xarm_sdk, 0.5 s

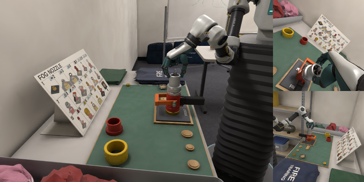R 495 -299 216, 0 0 -100, 52 -86 0, 40, tips 14 18 124, 24 73 125, 6 73 125, -10 40 59, -21 39 54. Base. Camera 1201 31 490, -72 -55 -42, -60 80 -2
arm.set_servo_cartesian([495.3, -298.7, 216.0, -179.8, -0.1, 31.1])
arm.set_gripper_position(352)
arm.move_thumb(14.2, 18.1, 124.3)
arm.move_index(23.5, 73.2, 125.1)
arm.move_middle(6.2, 72.5, 124.7)
arm.move_ring(-9.6, 39.8, 59.1)
arm.move_little(-21.0, 39.5, 53.8)
base.move(0.0, 0.0, 0.0)

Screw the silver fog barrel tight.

arm.set_servo_cartesian([495.4, -299.2, 215.9, -180.0, 0.4, 0.7])
arm.set_gripper_position(221)
arm.move_thumb(18.4, 43.3, 118.3)
arm.move_index(22.5, 59.6, 122.2)
arm.move_middle(5.8, 60.9, 121.2)
arm.move_ring(-10.5, 41.7, 56.6)
arm.move_little(-21.4, 41.4, 51.2)
base.move(0.1, -0.2, 0.0)
